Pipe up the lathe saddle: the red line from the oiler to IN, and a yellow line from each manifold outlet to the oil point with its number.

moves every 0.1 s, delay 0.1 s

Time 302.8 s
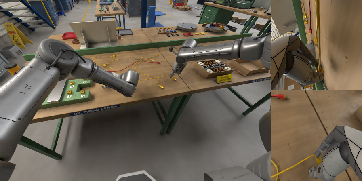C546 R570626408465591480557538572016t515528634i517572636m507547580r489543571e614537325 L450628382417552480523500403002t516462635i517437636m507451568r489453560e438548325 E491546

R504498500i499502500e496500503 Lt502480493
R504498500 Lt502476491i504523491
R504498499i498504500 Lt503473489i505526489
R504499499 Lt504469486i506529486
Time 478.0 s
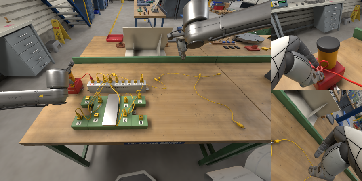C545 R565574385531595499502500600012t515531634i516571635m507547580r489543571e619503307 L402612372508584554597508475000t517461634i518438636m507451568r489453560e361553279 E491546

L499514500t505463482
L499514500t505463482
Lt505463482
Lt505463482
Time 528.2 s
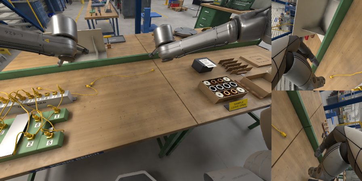C546 R549588408558578523469495595016t515528634i516573635m507547580r489543572e601520329 L407577373439578483528501404016t515472634i517427635m507453580r489457571e386509294 E491546

R476518527505488488500e470519518 L516505519497502512500
R476518527505487487500e468520517 L516505520497502513500
R478521527505488488500e470522515 L516505519497502513500
R482524525505489490500e474525513 L514505516498502511500
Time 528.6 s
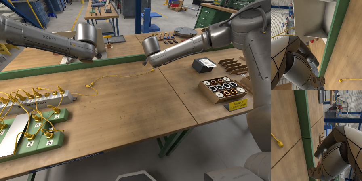C546 R538595421567564539452497588016t515528634i516573635m507547580r489543572e587527336 L413579382426564481524500403016t515472634i517426635m507453580r489457571e400512306 E491546

R488528521504491492500e478527511 L511503512498502508500
R494532516503494494500 L508502508499502506500
R500532511502496497500 L504501503500501504500
R504530507501498499500 L501500500
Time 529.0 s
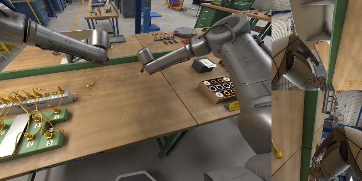C546 R533608431569553550441500581016t515528634i516573635m507547580r489543572e578537340 L418581388417553481522500402016t515472634i517426635m507453580r489457571e410515312 E491546

R506522504
R504514501 L500499499500500500500
R502507499
hold
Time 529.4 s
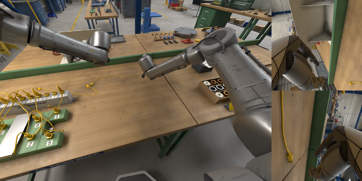C546 R534618433569552551440500580016t515528634i516573635m507547580r489543572e577545341 L418581389416551481522500402016t515472634i517426635m507453580r489457571e411516313 E491546

R500499499
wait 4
R500498499
hold
hold
R501506499500501500500t500501500e491505502
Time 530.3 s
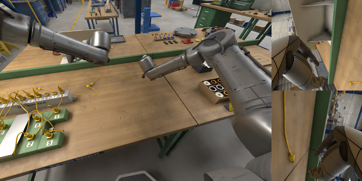C546 R535619434568552551440500580016t515528634i516573635m507547580r489543572e577546342 L418581389416551481522500402016t515472634i517426635m507453580r489457571e411516313 E491546

R503514500500503500500t500502500i500498500e490511502
R503522501500504500500t501511498i501489498m500500498r500501498 Le504501502
R504527501500505499500t500501500i500499500m499500500r500501500
R503525500t501510498i501491498m500500499r500500499
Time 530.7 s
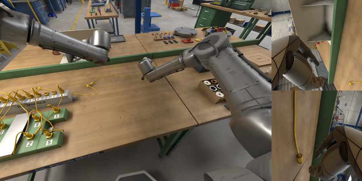C546 R536626434571552548444500583007t516534633i517567634m507547579r489544571e575549342 L418581389416551481522500402016t515472634i517426635m507453580r489457571e412515313 E491546

R501520499t499496501i499504501m500500502r500500501
R500512499m500500501
R500508498
R500503498
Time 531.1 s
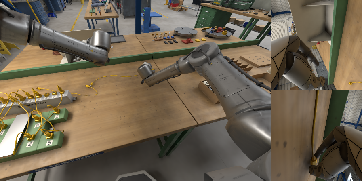C546 R536634434572551547445500584010t515532634i516569635m507547580r489544571e572557342 L418581389416551481522500402016t515472634i517426635m507453580r489457571e412515313 E491546

hold
R500501499i500501500
Ri500501500
Rt500502500i500499500
Rt501505500i501496500
hold
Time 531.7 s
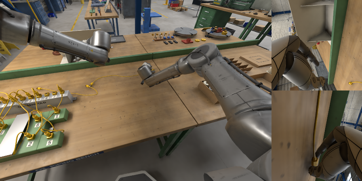C546 R536634435572551547445500584011t515531634i516569635m507547580r489544571e572558343 L418581389416551481522500402016t515472634i517426635m507453580r489457571e412515313 E491546

Rt501505500i501495500
Rt501506500i501494500
Rt501506500i501493500
Rt501507499i501492499
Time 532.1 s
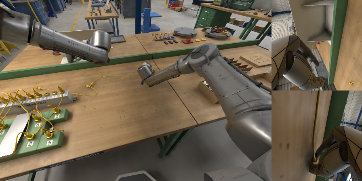C546 R536634435572551547445500584006t516535635i516567636m507547580r489544571e572558343 L418581389416551481522500402016t515472634i517426635m507453580r489457571e412515313 E491546

Rt501508499i501491499
Rt501509497i502490497
Rt502520493i503480492m500500497r500500497
Rt503529488i505471487
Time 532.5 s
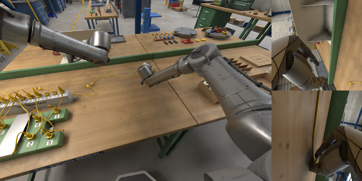C546 R536634435572551547445500584003t516537635i517564637m507547580r489544571e572558343 L418581389416552481522500402016t515472634i517426635m507453580r489457571e412515313 E491546

Rt504531487i506470486m500500496r500500497
Rt504531487m500500497r500500497
Rt503530488m500500497r500500497
Rt503530487m500500497r500500497
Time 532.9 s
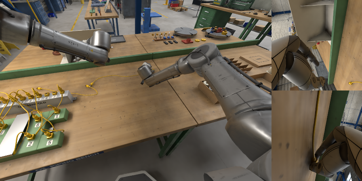C546 R536634435572551547445500584001t516538635i517563636m507547575r489544567e572558343 L418581389416551481522500402016t515472634i517426635m507453580r489457571e412515313 E491546

Rt503530487m500500497r500501497
Rt503530487m500500497r500501497
Rt504534485i507466483m500500497r500501497
R500501499t505537482i508463480m500500497r500501497
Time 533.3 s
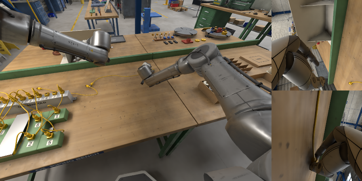C546 R536634435572551547445500584001t516538635i517563636m507547572r489545563e572558343 L418581389416551481522500402016t515472634i517426635m507453580r489457571e412515313 E491546

R500499499t505538481i508462479m500500497
R500494499t505538481m500501498r500501499
R501488498500500501500t505538481m500501498
R501482497499501502500t503531487i506469485r500501499
